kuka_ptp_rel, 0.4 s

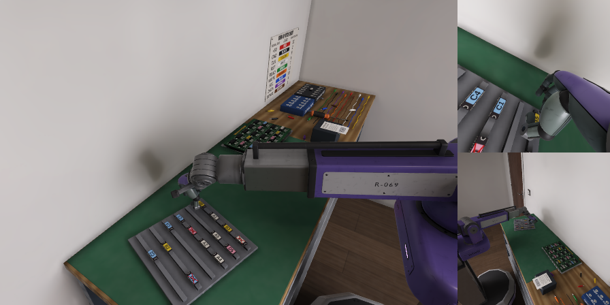R joints -12 83 126 -32 -62 57, 733 65 44, -3 -4 -100, 81 -58 0, 18, tips 17 22 104, 17 74 105, 7 36 86, -8 31 78, -18 32 70. Torso joints 674. Base. Camera 393 607 654, 30 -78 -55, -93 -37 2

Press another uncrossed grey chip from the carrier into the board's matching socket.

PTP_REL {A1 -3.22, A2 -1.45, A3 9.8, A4 0.92, A5 2.80, A6 -2.86}
GRIP(18.3)
